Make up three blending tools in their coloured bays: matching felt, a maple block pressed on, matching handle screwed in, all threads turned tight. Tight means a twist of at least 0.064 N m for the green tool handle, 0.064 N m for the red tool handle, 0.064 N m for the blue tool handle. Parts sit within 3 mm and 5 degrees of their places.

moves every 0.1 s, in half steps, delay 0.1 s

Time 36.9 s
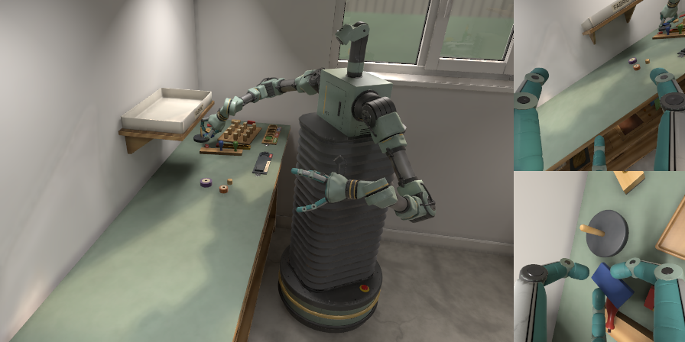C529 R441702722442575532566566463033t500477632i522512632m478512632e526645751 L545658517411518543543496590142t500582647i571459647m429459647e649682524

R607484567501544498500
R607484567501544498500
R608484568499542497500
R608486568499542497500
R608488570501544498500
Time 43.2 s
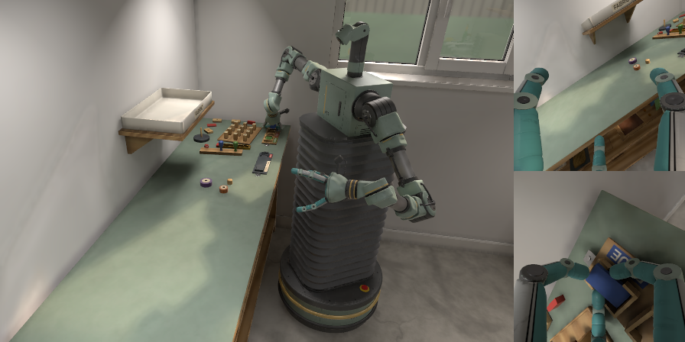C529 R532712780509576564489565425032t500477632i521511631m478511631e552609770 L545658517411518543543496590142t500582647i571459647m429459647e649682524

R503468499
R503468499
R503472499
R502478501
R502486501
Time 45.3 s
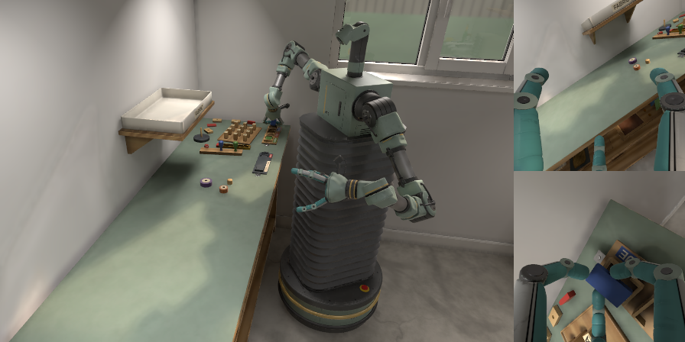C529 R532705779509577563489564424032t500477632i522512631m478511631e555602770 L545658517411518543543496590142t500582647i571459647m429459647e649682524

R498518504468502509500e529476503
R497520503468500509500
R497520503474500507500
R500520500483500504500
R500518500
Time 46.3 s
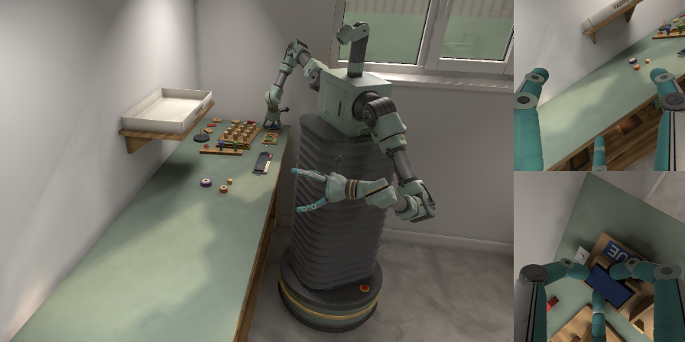C529 R531715779504590543484543411032t500477631i521511630m478511631e559600771 L545658517411518543543496590142t500582647i571459647m429459647e649682524

hold
hold
R502506501
R502504501
R500502500
hold
R500504500
R500506500
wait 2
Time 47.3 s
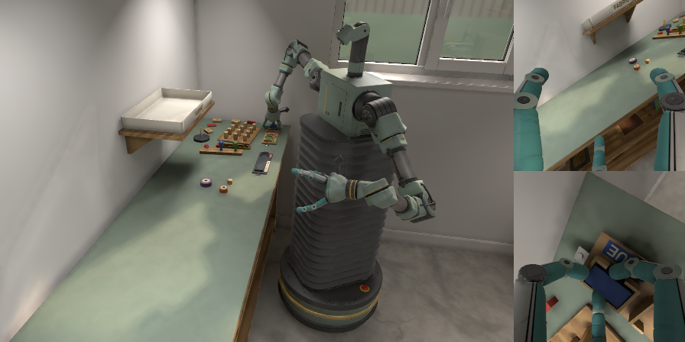C529 R531715779505590543484543411032t500476631i521510630m478511631e558601771 L545658517411517543543496590142t500582647i571459647m429459647e649683524

hold
R501504498
R501502498
hold
R501504498
R501506498
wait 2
Ri499502501
R501502498t500498501i502503502m499502501
R501500498t500495501i504505502m496504501
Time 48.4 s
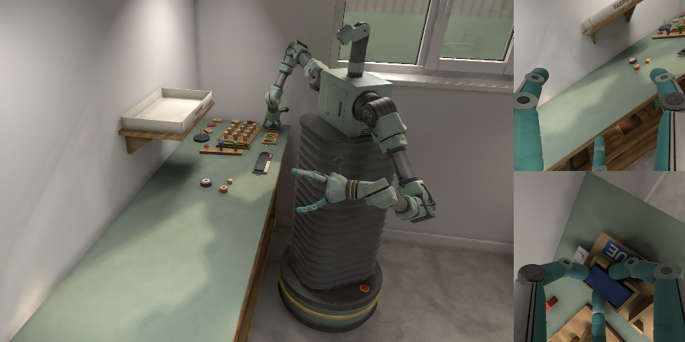C529 R531715779505590543484543411032t500476631i521510630m478511631e558601771 L545658517411517543543496590142t500582647i571459647m429459647e649682524

R503498499t500494501i505506502m495504501
R503498499t500495501i506507503m495505502
Ri506507503
Rt500499500i506507503m497504501
hold
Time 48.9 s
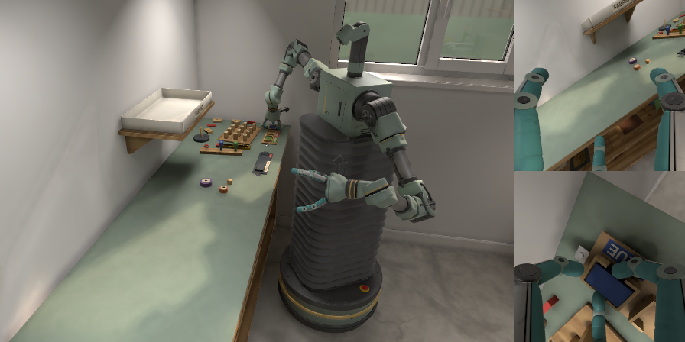C529 R531715779504590543484543411042t500469633i524513631m474514632e558600771 L545658517411518543543496590142t500582647i571459647m429459647e649682524

Ri505506503m497503501
Ri505506503
R503500499t500498501i509509506m495504504
R502496501
R504494502t500496504i513511509m493505507
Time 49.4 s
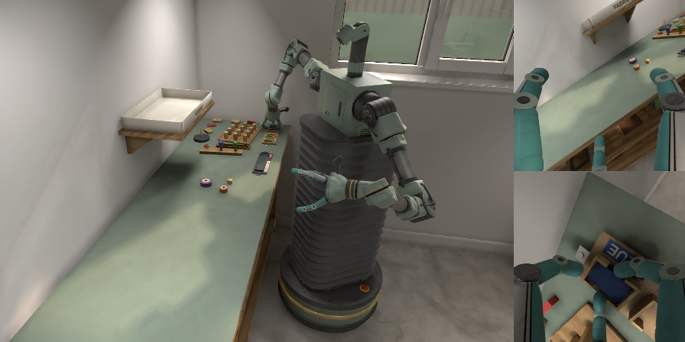C529 R531714779504590543484543411046t500468633i526514631m472517633e559600771 L545658517411518543543496590142t500582647i571459647m429459647e649682524

R504494502t500496505i513510509m493504507
R504496500i512509507m494504505
Ri511508506
Rm501499499
Rm504497498
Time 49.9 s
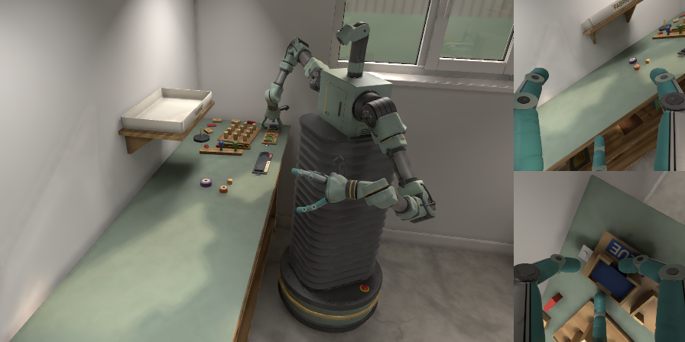C529 R531712779504590543484543411060t500464638i531519638m464522641e559598770 L545658517411517543543496590142t500582647i571459647m429459647e649683524

Ri511508504m504497498
hold
Rm501499499
Ri511508503
R504502500
R504496500
R504486500i511507503
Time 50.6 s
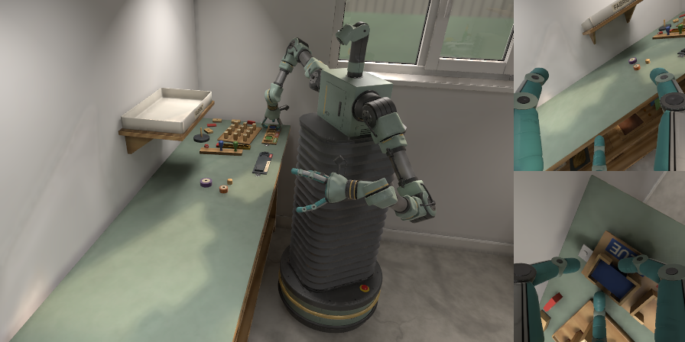C529 R531712779505590543484543411057t500463638i531519639m468518638e559598770 L545658517411518543543496590142t500582647i571459647m429459647e649683524

R504470500502498501500
R500454496502496501500i506504501
R492438488500492500500i495497498
R480430475500486500500i491494497e525458493
R466432460500476500500
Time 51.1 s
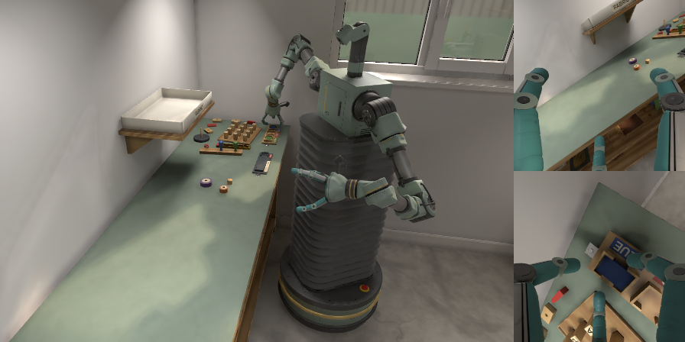C529 R530705778504590543486543411064t500464638i540524641m468518638e562593769 L545658517411518543543496590142t500582647i571459647m429459647e649683524

R455440447500468500500i495496498
R446452437500462500500
R442464431499460502500
R441474428499458502500
R440478430500456500500e479528504
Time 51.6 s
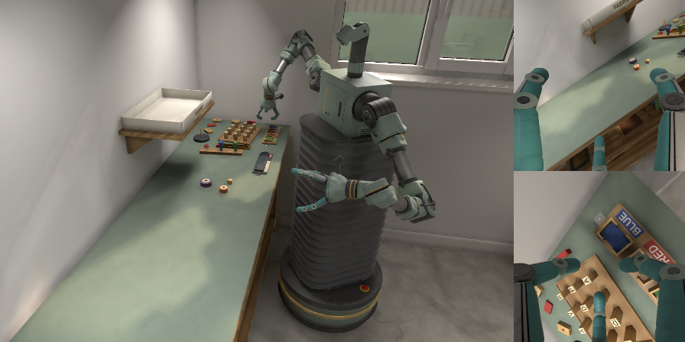C529 R519693766493590542509543410057t500463638i532518638m468518638e563588768 L545658517411518543543496590142t500582647i571459647m429459647e649683524

R438480429500456500500
R438482429499456502500
R439486428499458502500
R441488428500458500500
R438490429500458500500
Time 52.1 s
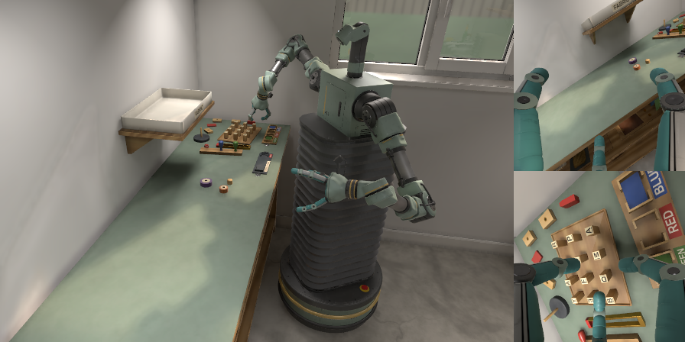C529 R504689750479590537539543418057t500463638i532518638m468518638e557595769 L545658517411518543543496590142t500582647i571459647m429459647e649683524

R438490429499456502500
R438490429499456502500
R440490430499456502500
R440492430500458500500
R438494429499458502500
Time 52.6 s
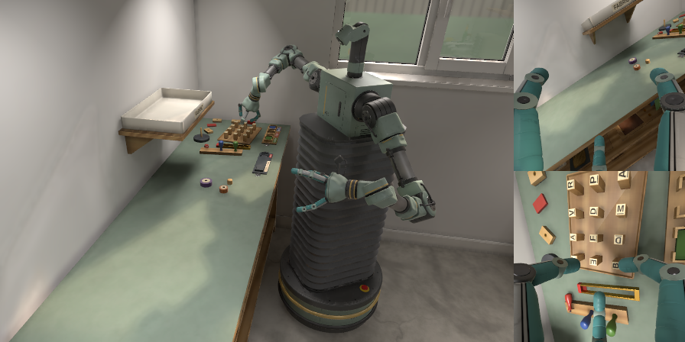C529 R489687734468590528564543436057t500463638i532518638m468518638e549609769 L545658517411518543543496590142t500582647i571459647m429459647e649683524

R438494429499458502500
R439494432499458502500i500500501m499500501
R445494439499462502500
R456494450499468502500t500494507i505503507m495503507
R469496464501478503500e473532481
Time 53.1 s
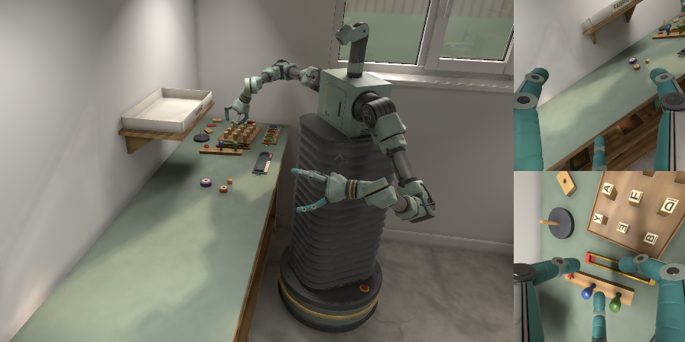C529 R474686718461591516581542460058t500463638i532518639m468518639e540627765 L545658517411518543543496590142t500582647i571459647m429459647e649683524

R481496477502486501500e480520485
Re489510491
hold
R502498501
hold
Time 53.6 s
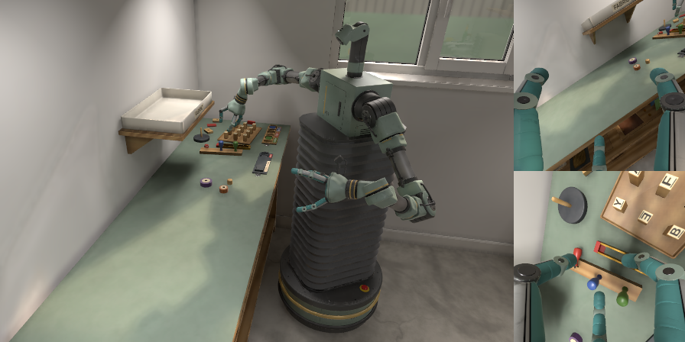C529 R470686712459590512585543470069t500457645i537521645m463521645e536632762 L545658517411518543543496590142t500582647i571459647m429459647e649682524

hold
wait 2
B496495508
B488484524
B480471543
B474462556
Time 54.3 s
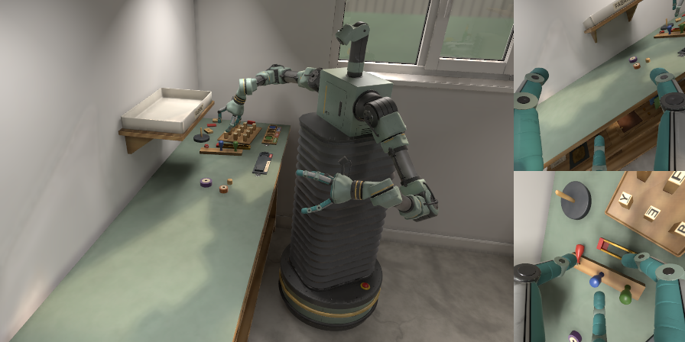C529 R467686709458590511586543474069t500457645i537521645m463521645e533632763 L551659517410517539539495592142t500582647i571459647m429459647e653682529

B471458561
B472460559
B476467549
B484479533
B494491514
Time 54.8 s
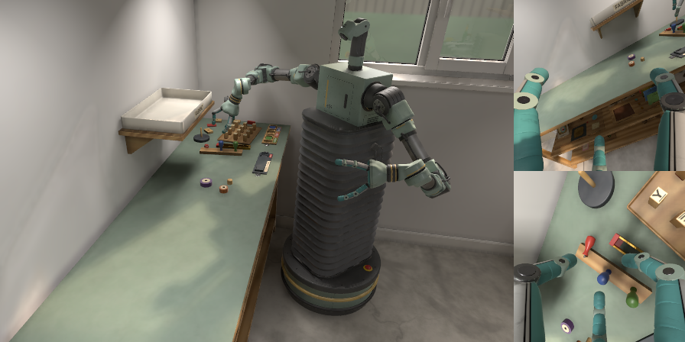C529 R461686706457590501590543491069t500457645i537521645m463521645e514632768 L581657535404518520520496598142t500582647i571459647m429459647e679682563

hold
hold
hold
hold
hold
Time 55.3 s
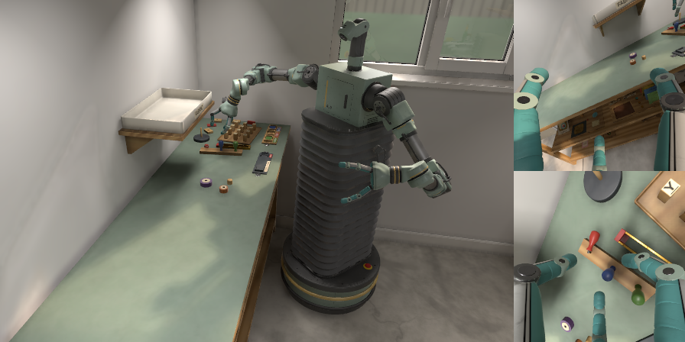C529 R460686703457590501590543492069t500457645i537521645m463521645e512632768 L582659533403518519519495598142t500582647i571459647m429459647e681682567

hold
hold
hold
hold
hold
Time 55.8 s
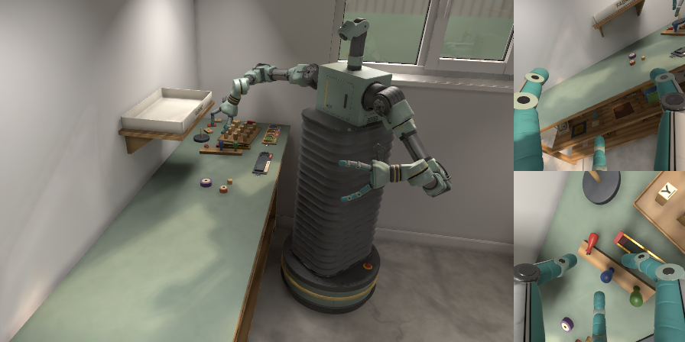C529 R460686704457590501590543492069t500457645i537521645m463521645e512632769 L582658534403518519519496598142t500582647i571459647m429459647e681682567

R503498503
R500498515504498502500
R497500529507498503500
R493500553516494504500
R491504576522492505500
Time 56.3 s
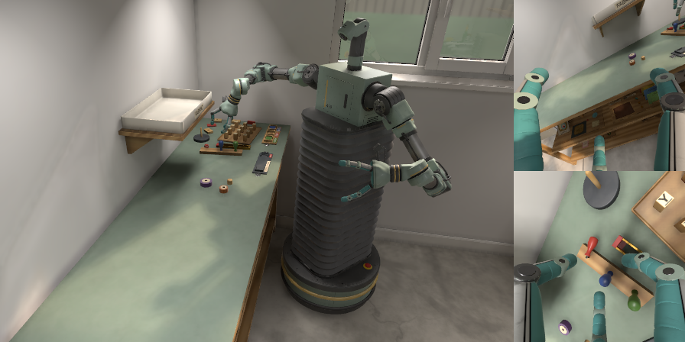C529 R460686707456590503590544494069t500457645i537521645m463521645e512631769 L582658534403518519519496598142t500582647i571459647m429459647e681682567

R487504601530490506500
R486506615537490504500
R484508623540490501500
R482508624542490498500
R483510622542492493500
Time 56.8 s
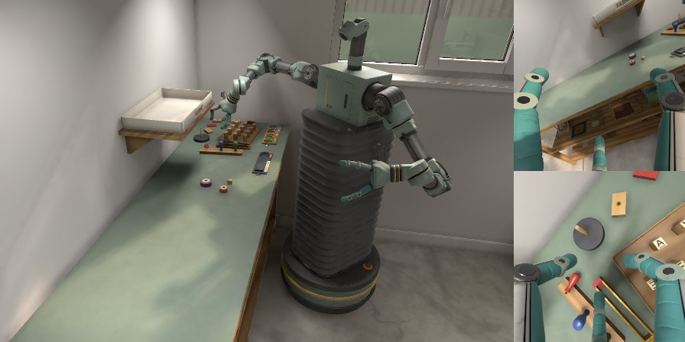C529 R456688731453585523588545513069t500457645i537521645m463521645e518619776 L583658534403518519519496598142t500582647i571459647m429459647e681682567

R481510620541492489500
R483510616540494486500
R484510614540494482500
R484510612539496479500
R485512611538496476500
